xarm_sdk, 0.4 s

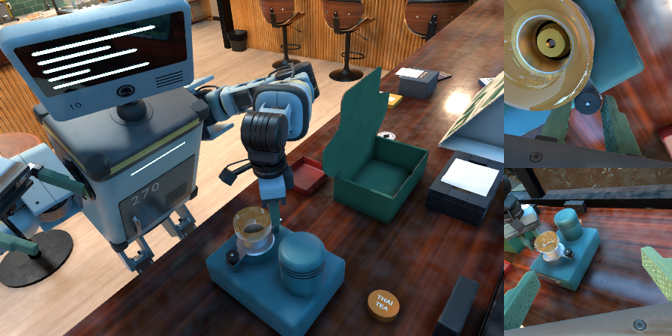R 344 -283 322, 77 49 -42, 51 -86 -7, 110. L 494 51 134, 0 0 -100, -71 70 -1, 31. Base. Camera 846 -325 650, -58 55 -60, 74 66 -12
right.set_servo_cartesian([344.1, -282.8, 322.0, -171.1, -64.7, 22.6])
right.set_gripper_position(850)
left.set_servo_cartesian([494.0, 51.3, 134.0, -179.7, 0.0, -134.7])
left.set_gripper_position(236)
base.move(0.0, 0.0, 0.0)

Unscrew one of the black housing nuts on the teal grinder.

right.set_servo_cartesian([344.1, -282.9, 322.1, -171.2, -64.7, 22.6])
left.set_servo_cartesian([493.4, 51.6, 134.7, -179.6, -0.1, -105.2])
left.set_gripper_position(151)
base.move(-0.1, 0.2, 0.0)
